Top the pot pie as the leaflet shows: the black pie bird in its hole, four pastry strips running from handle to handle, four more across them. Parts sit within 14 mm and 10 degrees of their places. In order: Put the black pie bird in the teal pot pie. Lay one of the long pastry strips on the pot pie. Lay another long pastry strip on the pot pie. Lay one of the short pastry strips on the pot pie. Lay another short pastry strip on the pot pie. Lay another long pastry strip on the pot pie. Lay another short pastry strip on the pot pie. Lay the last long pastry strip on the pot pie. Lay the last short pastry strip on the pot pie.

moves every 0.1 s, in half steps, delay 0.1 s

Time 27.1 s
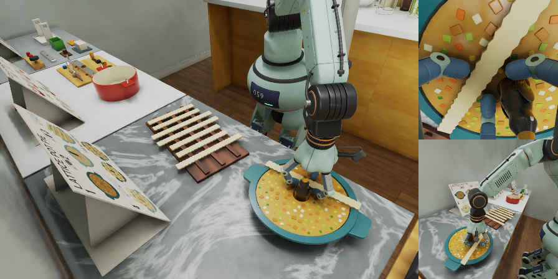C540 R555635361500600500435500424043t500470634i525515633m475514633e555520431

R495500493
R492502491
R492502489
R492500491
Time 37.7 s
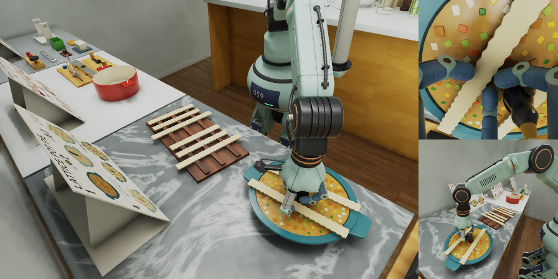C540 R542633347500600500565500576020t500476634i511509630m488509631e551532425

R500506502
Rt500505497i499496499
Rt500502498i503499500m498499500
Rt500497500i510503501m491502501
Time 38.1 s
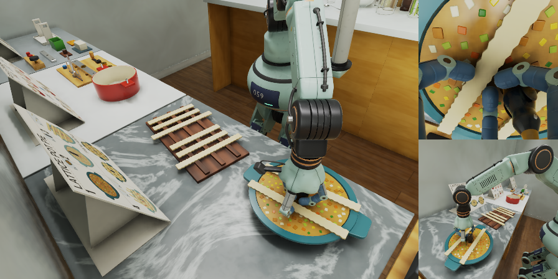C540 R542634347500600500565501576020t500476633i511510631m488510631e551533425

Rt500494500i514505502m487505502
Rt500493501i513505502m487506502
Rm492504501
Rt500499500
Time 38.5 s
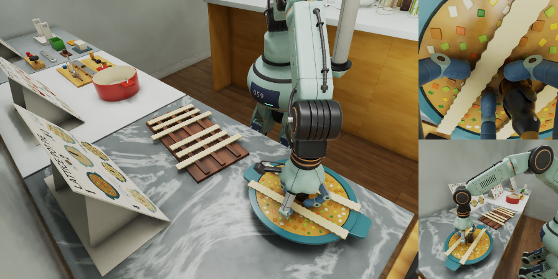C540 R542635348500600500565500576041t500470633i524514632m476514633e551533425

R503500504
R507500507
R510500508
R508500511
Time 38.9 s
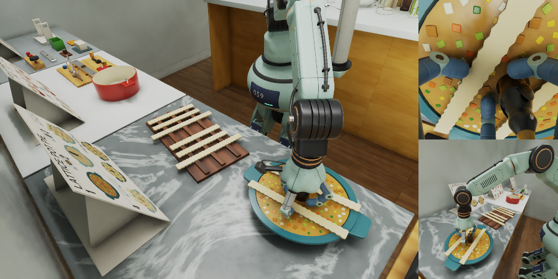C540 R544635349500600500565500576044t500470633i526515633m474515633e551532425

R508500511
R505500507
R503500504
hold
